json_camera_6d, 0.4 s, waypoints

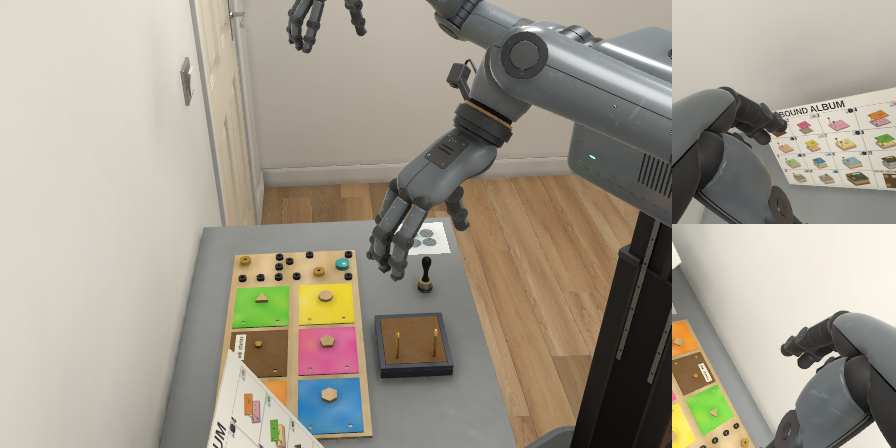R -6 -328 1237, 3 82 58, -85 32 -42, 96, tips 17 -13 122, 29 106 123, 6 107 125, -18 107 121. L 100 16 827, 3 82 58, 85 -32 42, 96, tips 17 13 122, 29 -106 123, 6 -107 125, -18 -107 121. Base. Camera 1858, -3 -82 -58
{"right": {"position": [-0.006, -0.328, 1.237], "rotation": [0.531, 0.478, -0.700, -0.847, 0.325, -0.421], "gripper": 0.096, "thumb": [0.017, -0.013, 0.122], "index": [0.029, 0.106, 0.123], "middle": [0.006, 0.107, 0.125], "ring": [-0.018, 0.107, 0.121]}, "left": {"position": [0.100, 0.016, 0.827], "rotation": [-0.531, -0.478, 0.699, 0.847, -0.324, 0.422], "gripper": 0.096, "thumb": [0.017, 0.013, 0.122], "index": [0.029, -0.106, 0.123], "middle": [0.006, -0.107, 0.125], "ring": [-0.018, -0.107, 0.121]}, "base": [0.000, 0.000, 0.000]}

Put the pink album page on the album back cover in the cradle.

{"right": {"position": [-0.008, -0.329, 1.239], "rotation": [0.531, 0.476, -0.701, -0.847, 0.324, -0.422], "gripper": 0.096, "thumb": [0.017, -0.013, 0.122], "index": [0.029, 0.106, 0.124], "middle": [0.006, 0.107, 0.125], "ring": [-0.018, 0.107, 0.121]}, "left": {"position": [0.098, 0.014, 0.829], "rotation": [-0.531, -0.476, 0.701, 0.847, -0.324, 0.422], "gripper": 0.096, "thumb": [0.017, 0.013, 0.122], "index": [0.029, -0.106, 0.123], "middle": [0.006, -0.107, 0.125], "ring": [-0.018, -0.107, 0.121]}, "base": [-0.020, -0.001, 0.102]}
